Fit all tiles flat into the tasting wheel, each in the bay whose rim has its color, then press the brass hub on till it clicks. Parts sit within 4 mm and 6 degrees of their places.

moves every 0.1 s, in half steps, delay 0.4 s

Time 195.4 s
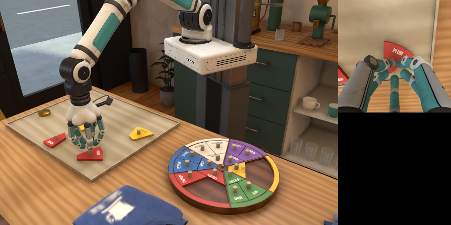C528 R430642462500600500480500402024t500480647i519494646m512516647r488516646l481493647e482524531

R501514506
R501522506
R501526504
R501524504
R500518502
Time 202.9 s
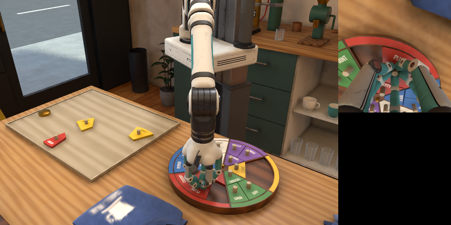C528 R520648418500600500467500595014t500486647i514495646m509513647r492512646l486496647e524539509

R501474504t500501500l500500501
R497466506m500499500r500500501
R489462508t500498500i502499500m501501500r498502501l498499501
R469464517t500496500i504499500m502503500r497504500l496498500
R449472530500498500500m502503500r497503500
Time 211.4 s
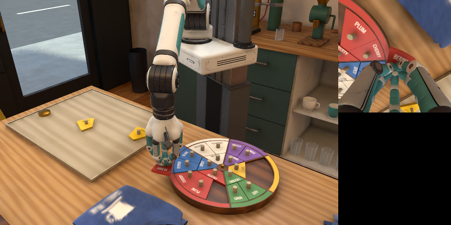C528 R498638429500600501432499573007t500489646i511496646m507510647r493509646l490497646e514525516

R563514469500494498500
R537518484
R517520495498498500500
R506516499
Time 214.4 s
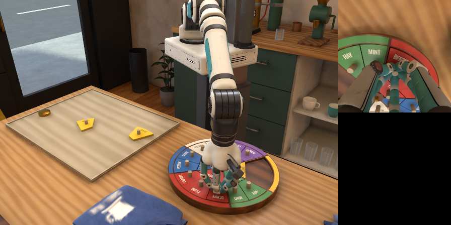C528 R532648412499600499424500565007t500489646i511497646m507510647r493509646l490497646e530544507

Rt500503499i495502498m497496498r503496498l504502498
Rt500499500i501500500m500501500r500501500l499500500
hold
Rt500499499m500500499r500500499
Ri500500499m500500499r499500499l499500499
Rt500497499i502499499m502502499r498502499l497499499
Rt500497500i503499500m502503500r498503500
Ri503499500
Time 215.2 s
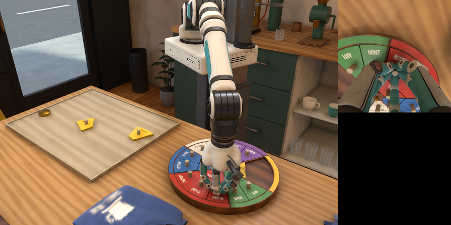C528 R532648412500600500424500565011t500487647i513496646m508512647r492511647l488496647e530547507

Rm501501500r500501500
R501494504i500500501l499500501
R501486504m500499500
R499476504
R495466505
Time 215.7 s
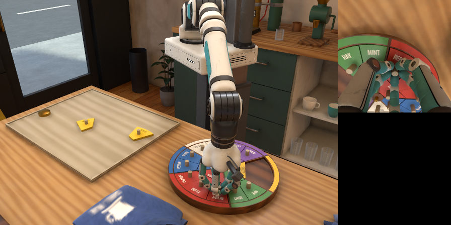C528 R532648412500600500424500565017t500484646i515495646m510514647r490513646l485495646e530547507

R490462511t500498500i502499500m501501500r499501501l498499500
R476464525t500496500i504499500m502503500r498503501l496498500
R457472542t500496500
R434480561
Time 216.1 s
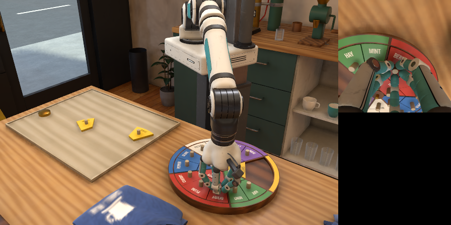C528 R532646412500600500424500565017t500484646i516495647m510514647r490513646l484495647e530545507

R418486574r499501500
R408492583502502500500
R404496586
R404498586
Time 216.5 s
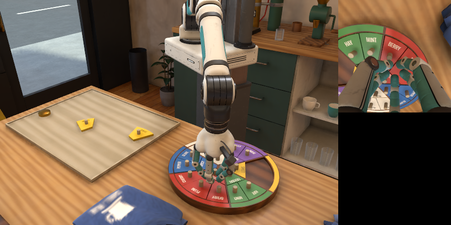C528 R526639417500600500424500565022t500481646i518494647m511515647r489515647l482494647e527535511

R404496586
R403496588
R403496588
R404498586500502500500
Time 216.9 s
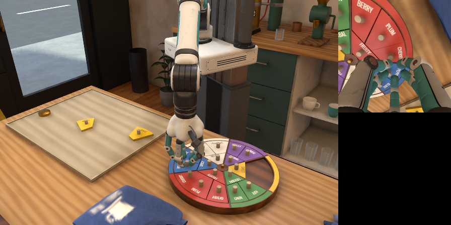C528 R507638434500600500425500566024t500480646i519494647m512516647r488516647l480493647e518520519

R404498586
R403498588
R403498588
R403498588
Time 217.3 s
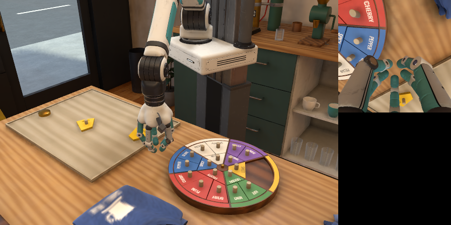C528 R485637452500600500425500566024t500480646i519494647m512516647r488516647l480493647e508510528

R404496586502502502500
R406498586
R406500586
R403502588500502500500
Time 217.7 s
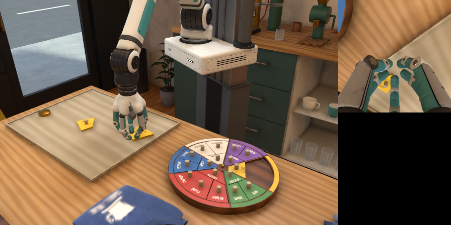C528 R464638471500600500425500567024t500480646i519494647m512516647r488516647l480493647e498505537

R403502588
R408506585
R413508578
R429510564
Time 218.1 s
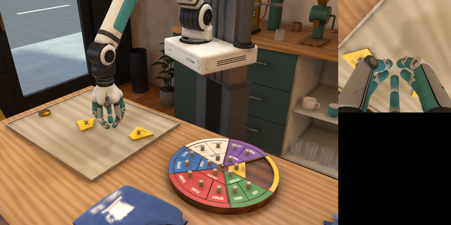C528 R443638489500600500426500567024t500480646i519494647m512516647r488516647l480493647e489503546

R448512549
R469510530
R487506516
R497502508
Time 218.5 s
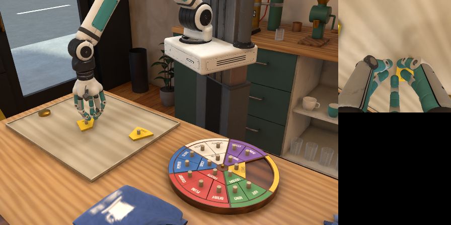C528 R422639507500600500427500568024t500480646i519494647m512516647r488516647l480493647e479505553

hold
hold
hold
hold
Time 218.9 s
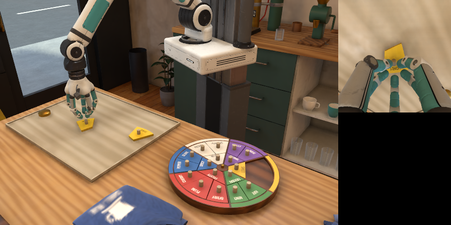C528 R414642515500600500427500568024t500480646i519494647m512516647r488516647l480493647e474508556

hold
R502498500
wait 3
R502506502
R505516505498500500500
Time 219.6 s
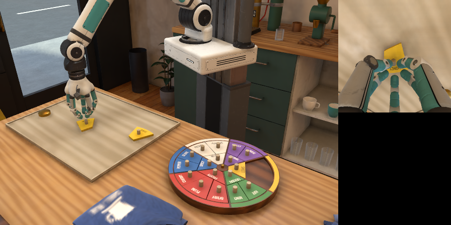C528 R414642514500600501427499568024t500480646i519494647m512516647r488516647l480493647e474508556

R505524505
R503528505
R502526502
R502518502
R502510502
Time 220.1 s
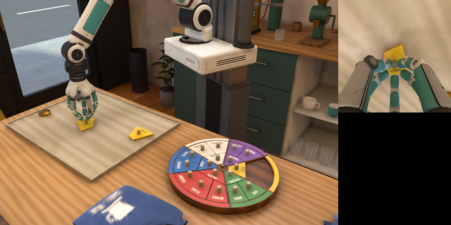C528 R415644515500600500427500568024t500480646i519494647m512517647r488516647l480493647e474508555

R502504502t500502500i498500500m499498500r501498500l502501500
Rt500505500i495501500m497496500r503495500l505502500
Rm497496500
Rt500505500i494502500m497496500r504495500l505502500
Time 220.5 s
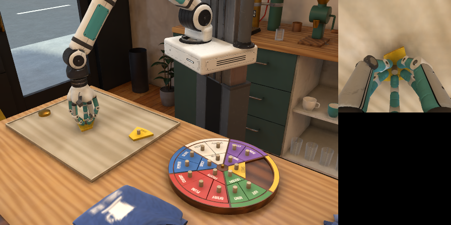C528 R415650515500600500427500568024t500480646i519494647m512516647r488516647l480493647e472511554

Rt500505500i494502499m497495499r504495499l505502499
Rt500505500i494502500m497495500r504495500l505502500
Rt500505500i494502499m497496500r503497499l505502500
Rt500500499i499500499m500500499r501499499l505501500
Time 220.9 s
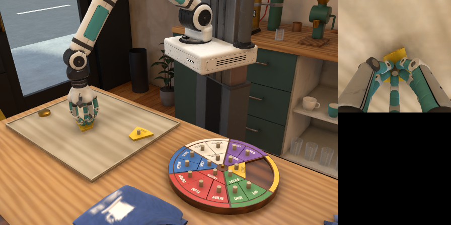C528 R415650515500600500427500568016t500484647i516495647m510513647r490513647l484495647e471512554

Rt500505497i492503495m495494496r506493495l507502496
Rt500510493i485505490m491488490r510487490l513504490
Rt500514492i480507487m488483488r513482487l518506487
R500486502m489484488r512483487
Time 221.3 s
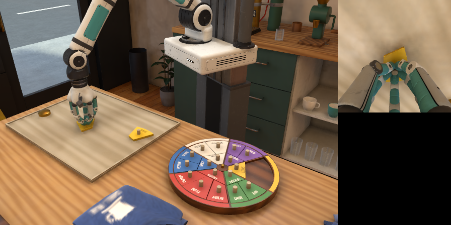C528 R415650515500600500427500568010t500487648i512496648m508511648r492510648l488496648e471512554

R502470502i481506488l517506489
R506458501500498500500
R513456496500492500500
R529460484500478500500
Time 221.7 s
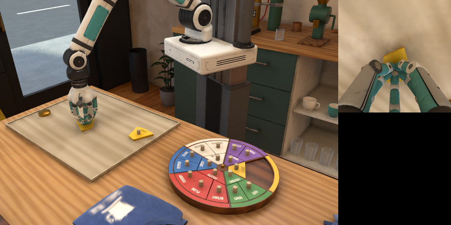C528 R415650515500600500427500568007t500488646i511496647m507510646r493509647l489497646e471512554

R549468471500462500500
R576478457500444500500
R596486444500428500500
R607492438500420500500
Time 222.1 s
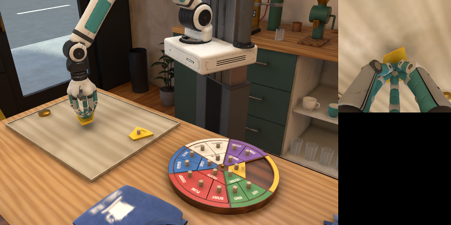C528 R417642514500600500423500564007t500488646i511496647m507509646r493509647l489497646e475507556

R611496436500416500500
R613498437500416498500
R613498435500416498500
R611498434500416500500
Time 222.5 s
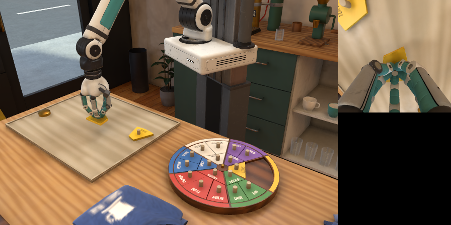C528 R434638503499600500403499524007t500488646i511496647m507509646r493509647l489497646e484502553

R611496434498416500500
R613498435498416498500
R613498435500416498500
R613498435500416498500
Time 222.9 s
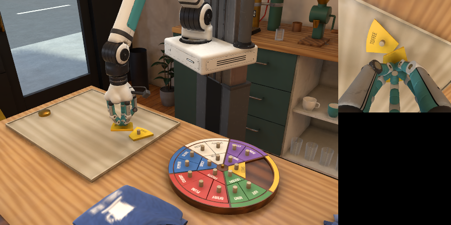C528 R459638488499600501408499461007t500488646i511496647m507509646r493509647l489497646e496500546

R611496434498416498500
R611498436498414498500
R613498437500414498500
R613498435500416500500
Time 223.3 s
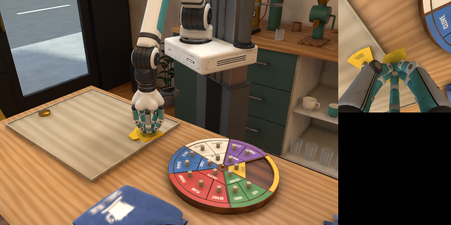C528 R484638473499600500450500413007t500488646i511496647m507509646r493509647l489497646e507500539

R613498435498416500500
R613498437498416498500
R613498435498416498500
R611498434500416498500
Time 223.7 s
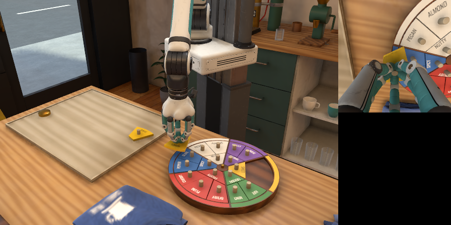C528 R508637458499600500512500401007t500488646i511496647m507509646r493509647l489497646e518504532

R611500436500416498500
R609502438498418498500
R602506441498424500500
R582510452498438500500
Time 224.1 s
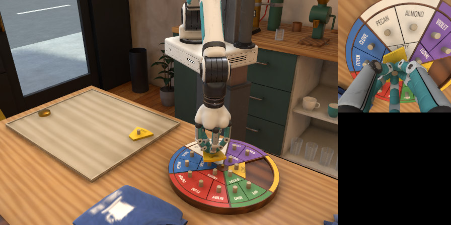C528 R533638443500600500569500428007t500488646i511496647m507509646r493509647l489497646e529511525

R562514467498454498500
R535518481498472498500
R515520492498486500500
R504516499
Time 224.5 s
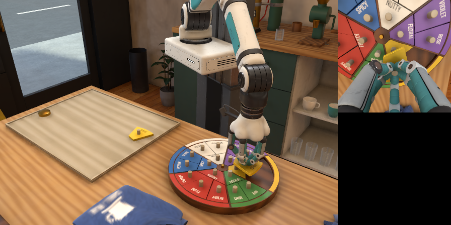C528 R556639429500600501598500479007t500488646i511496647m507509646r493509647l489497646e540523517

R502510500
R500504502
hold
hold
